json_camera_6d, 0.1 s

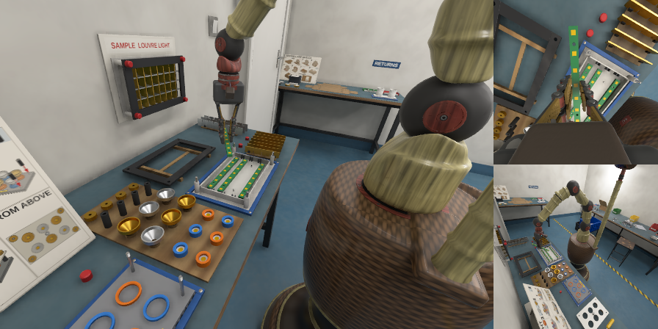R -69 -97 754, -8 86 51, 98 -2 18, 15. Base. Camera 412, 7 -86 -50
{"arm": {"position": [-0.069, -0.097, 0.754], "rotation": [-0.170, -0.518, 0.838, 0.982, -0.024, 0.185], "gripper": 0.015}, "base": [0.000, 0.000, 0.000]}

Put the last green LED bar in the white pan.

{"arm": {"position": [-0.050, -0.082, 0.731], "rotation": [-0.015, -0.509, 0.861, 0.997, 0.053, 0.049], "gripper": 0.000}, "base": [0.000, 0.000, 0.000]}
